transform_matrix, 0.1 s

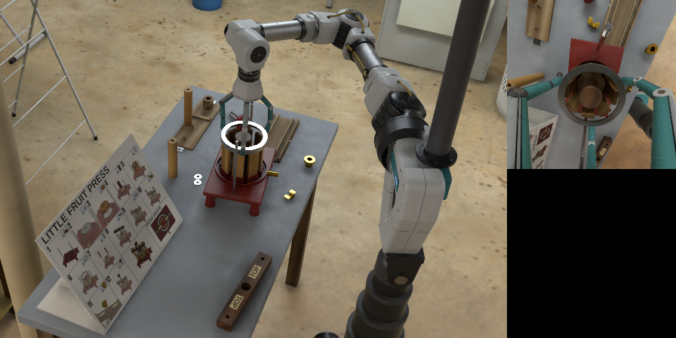R 416 -357 187, 0 0 -100, -87 50 0, 128, tips 0 -70 199, 61 36 199, -60 35 200. Base. Camera 417 1144 1378, -2 -75 -66, -100 -4 7
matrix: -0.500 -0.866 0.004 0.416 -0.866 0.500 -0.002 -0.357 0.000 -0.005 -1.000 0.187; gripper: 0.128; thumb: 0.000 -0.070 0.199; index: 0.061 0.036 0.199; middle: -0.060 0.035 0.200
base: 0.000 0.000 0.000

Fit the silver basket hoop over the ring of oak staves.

matrix: -0.499 -0.866 0.004 0.417 -0.866 0.499 -0.002 -0.358 0.000 -0.005 -1.000 0.181; gripper: 0.113; thumb: 0.000 -0.056 0.200; index: 0.042 0.025 0.200; middle: -0.041 0.026 0.201
